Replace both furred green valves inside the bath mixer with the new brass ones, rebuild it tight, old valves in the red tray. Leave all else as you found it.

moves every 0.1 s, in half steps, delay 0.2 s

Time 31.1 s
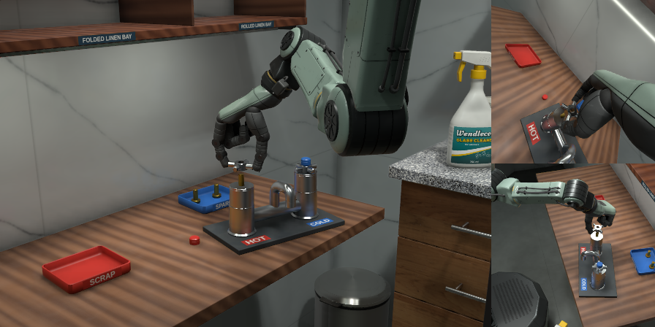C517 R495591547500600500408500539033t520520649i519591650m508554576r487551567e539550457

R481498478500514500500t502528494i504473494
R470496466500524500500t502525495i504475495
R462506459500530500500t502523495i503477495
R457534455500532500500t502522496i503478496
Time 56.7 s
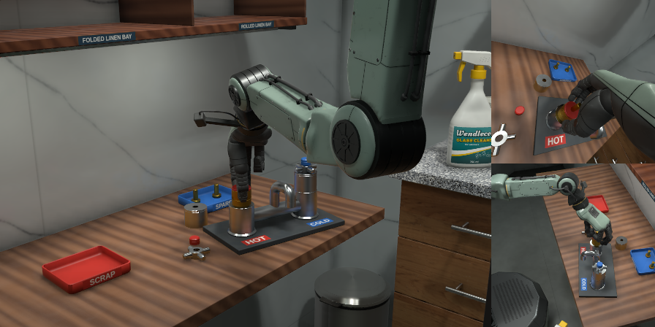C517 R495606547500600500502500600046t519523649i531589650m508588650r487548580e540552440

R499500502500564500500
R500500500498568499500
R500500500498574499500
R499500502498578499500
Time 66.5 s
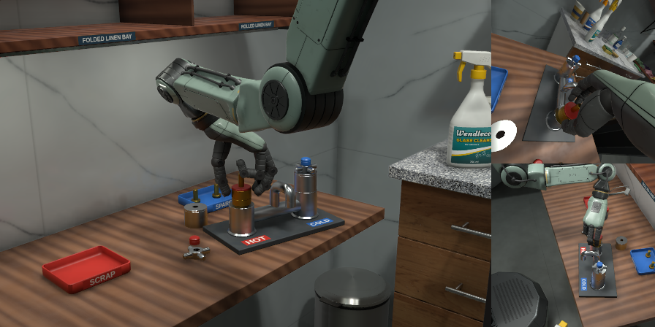C517 R495605547500600500598500521047t520523649i531589650m508589650r487548580e517543468

Ri500494500m500495500
R500500500500498500500t499504500i500494500m500495500
Rt499499500i500494500m500495500
Ri500494500m500495500
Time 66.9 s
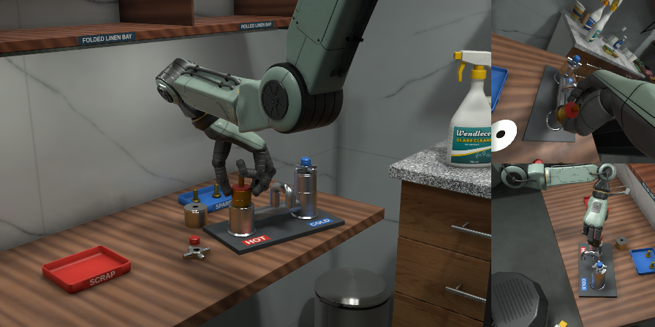C517 R495605547500600500598500521038t520527649i531583650m508584650r487548580e517543468

R500500500500498500500t500499500i500499500m500498500
R498500499500494500500t502521496i499490497m499492497r500500498
R498500499500480500500t504541486i497480493m499483492r500500496
R498500499500462500500t505546482i497476491m499479490
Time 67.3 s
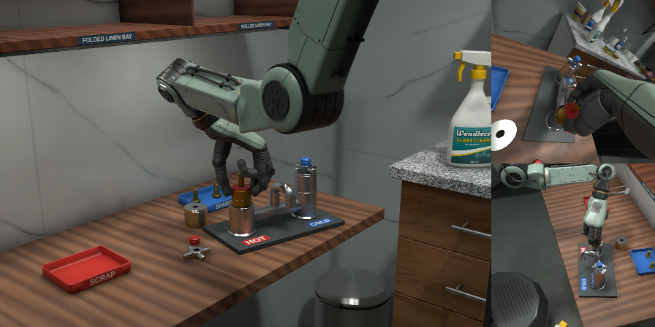C517 R495605547500600500597500523035t519526649i531580651m508581650r487548580e518543468

R500500500500442500500t503538486i497479493m500482492r500500496
R501500498500428500500t503538486r500500497
R501500498502422501500m499482492r500500497
R500500500502422501500t504543482i496476491m499479491r500501497
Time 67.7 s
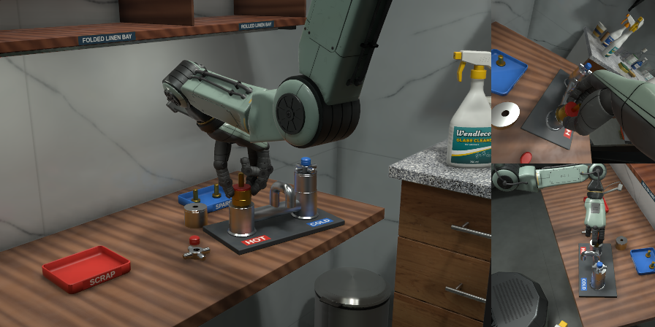C517 R495605547501600499583500555030t520530648i531579650m508580649r487549575e522547461

R501500498500426500500t505548479i496474490m499477490r500501497
R501500498500432500500t505550477i496472489m499476489r500501497
R501500498501436503500t505549477r500501497
R503500499501440503500
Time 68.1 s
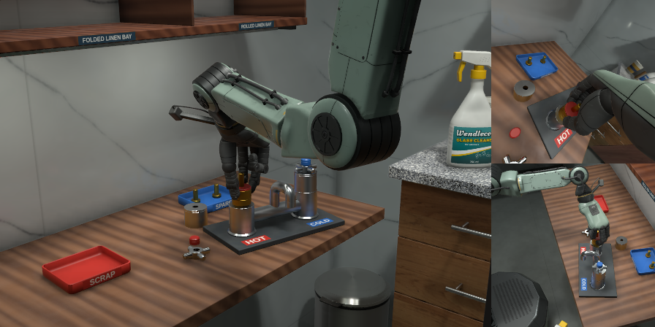C517 R495605547501600499540500592030t520530648i531579650m508580649r487549571e533551448

R503500499502442501500
R503500499500444500500r500502498
R502500501499446502500
R502500501499448502500
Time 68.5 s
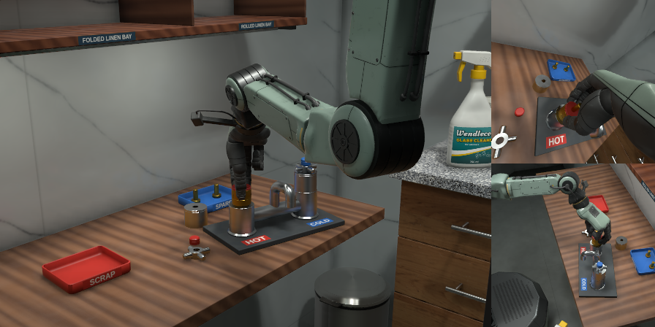C517 R495605547501600500494500600030t520531648i531579650m507580649r487550568e539552441

R502500501500450500500
R502500501500450500500
R502500501499448502500
R502500501497446501500
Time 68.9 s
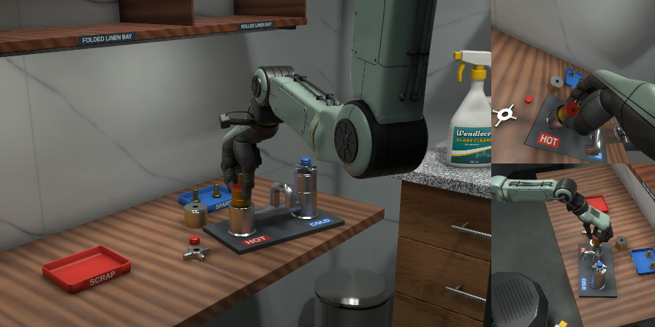C517 R495605547501600501456500590030t520531648i531579650m507579649r487552567e540552440

R502500501497442501500
R502500501499440502500
R502500501500436500500
R502500501498430499500
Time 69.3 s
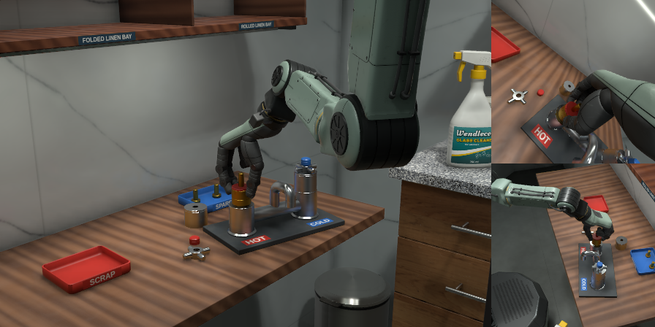C517 R495605547500600500422500563030t520531648i531579650m507580649r487552567e540552447

R502500501497424501500
R502500501497422501500
R502500501498422499500
R502500501498422499500
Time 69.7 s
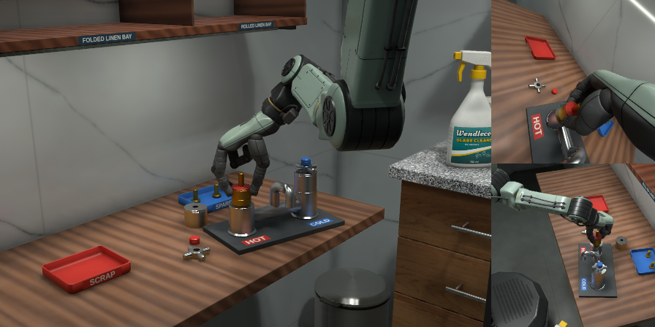C517 R495605547500600501401500513030t520531648i531579650m507580649r487552567e539549460

R502500501497422498500t504548478
R501500503497422498500
R500500500498422499500
R500500500498424499500
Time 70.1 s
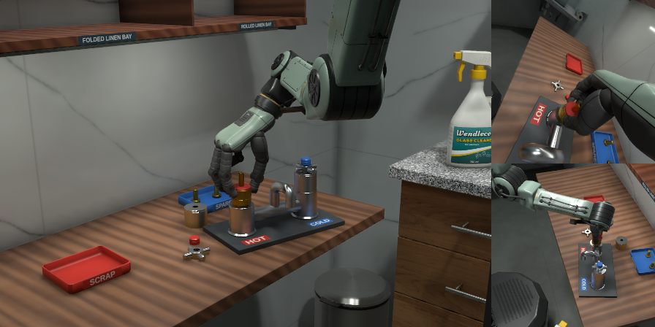C517 R495605547500600501411500455030t520531648i531579650m507580649r487552567e535542479

R499500502498440499500
R500500500498458499500
R500500500499478497500
hold
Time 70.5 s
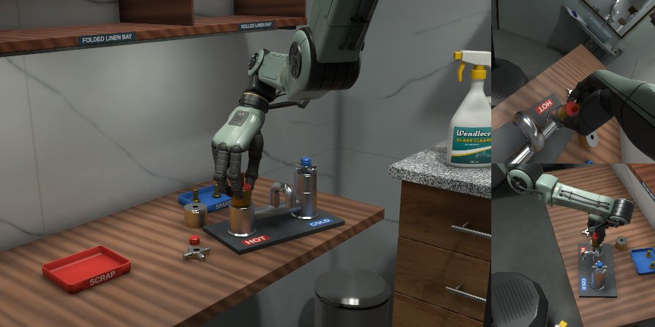C517 R495605547499600500443500418030t520531648i531579650m507580649r487552567e529533493

hold
Rt502536487i497480493m500483493
Rt500511498i499494499m500495499
Rt500499500i500501500m500500501
R500500500500502500500m500501500
Rt500500499
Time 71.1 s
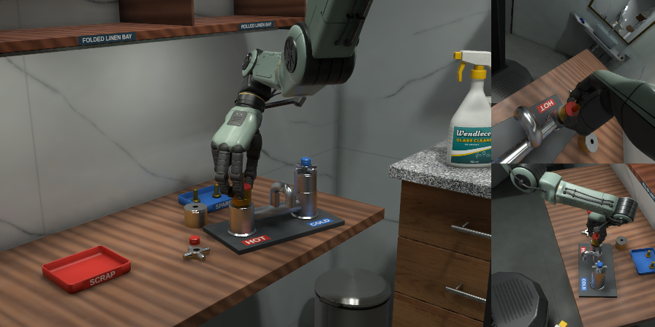C517 R495605547500600500448500414031t519530648i531580650m507580650r487552567e527531495

R500500500500504500500i500501500m500501499
R500500500500520500500t500498500i500503500m500503500
R500500500500540500500t500494500i500507500m500507500r500498504
R500500500500560500500t500493500i500508499m501508500r500497507
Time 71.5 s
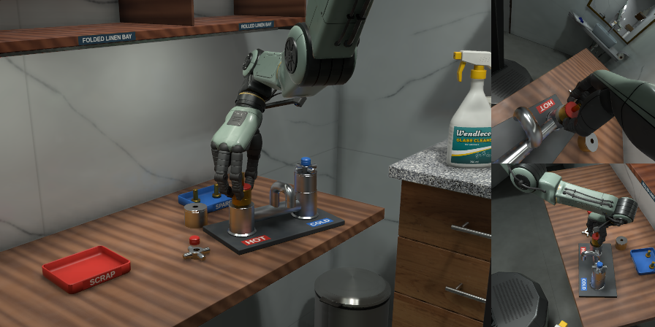C517 R495605547500600500447500415035t519528648i531582650m507582650r487552567e528531494

R501500498500572500500t500496500i500504499m501505500r500497509
R501500498502576501500t500500501i500501500m501501500r500498508
R500500500502578501500
R500500500502578501500m500499500r500500503
